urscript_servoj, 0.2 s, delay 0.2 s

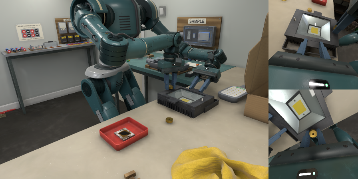R joints 69 27 -85 111 -109 92 115, 375 -61 65, 0 -1 -100, -53 -84 1, 24. L joints 42 20 -46 74 -86 76 -74, 475 1 51, -19 -80 -57, -97 23 0, 39. Torso joints 395. Base. Camera 727 -794 375, -56 74 -37, 80 59 -3
servoj([1.2086, 0.4781, -1.4919, 1.9308, -1.9023, 1.6055, 1.9997]) # right
rq_move(200) # right
servoj([0.7288, 0.3538, -0.7944, 1.2993, -1.5061, 1.3302, -1.2953]) # left
rq_move(164) # left
set_torso([0.395])
set_base([0.000, 0.000, 0.0000])

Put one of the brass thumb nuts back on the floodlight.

servoj([1.1502, 0.4706, -1.4272, 1.9346, -1.9500, 1.6546, 2.7045]) # right
rq_move(130) # right
servoj([0.7262, 0.3532, -0.7932, 1.2970, -1.5044, 1.3291, -1.2996]) # left
rq_move(255) # left
